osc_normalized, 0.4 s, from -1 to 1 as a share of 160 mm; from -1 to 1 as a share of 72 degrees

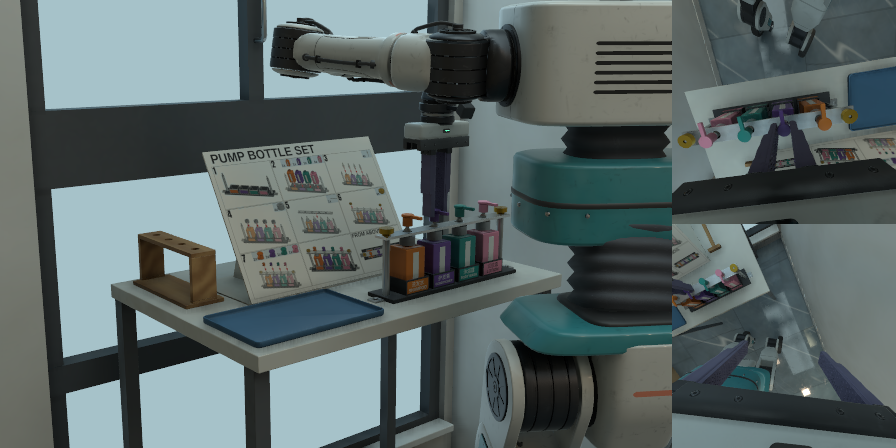R 314 -199 421, 0 0 -100, 0 -100 0, 128. L 404 181 154, 0 1 -100, -52 85 1, 22. Base. Camera -1168 563 465, 97 -12 -21, -12 -99 0

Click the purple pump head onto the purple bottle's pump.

[0.000, 0.000, 0.000, 0.000, 0.000, 0.000, -1.00, 0.001, 0.002, 0.075, 0.000, 0.000, 0.000, 1.00, 0.000, 0.000, 0.000]
